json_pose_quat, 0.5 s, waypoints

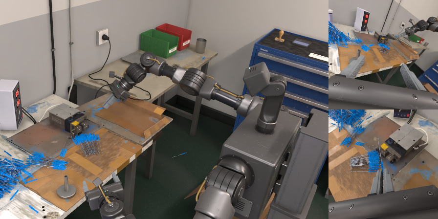R 785 -43 133, 39 54 -75, 85 -52 6, 4. L 465 378 148, 77 -60 -20, -58 -80 15, 91. Camera -143 1115 1019, 40 -76 -51, -85 -52 11
{"right": {"position": [0.785, -0.043, 0.133], "rotation": [0.147, -0.810, -0.466, -0.324], "gripper": 0.004}, "left": {"position": [0.465, 0.378, 0.148], "rotation": [0.252, 0.749, -0.193, 0.582], "gripper": 0.091}}

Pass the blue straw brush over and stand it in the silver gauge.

{"right": {"position": [0.715, 0.065, 0.146], "rotation": [0.169, -0.714, -0.621, -0.275], "gripper": 0.001}, "left": {"position": [0.543, 0.307, 0.135], "rotation": [0.221, 0.792, -0.324, 0.468], "gripper": 0.061}}
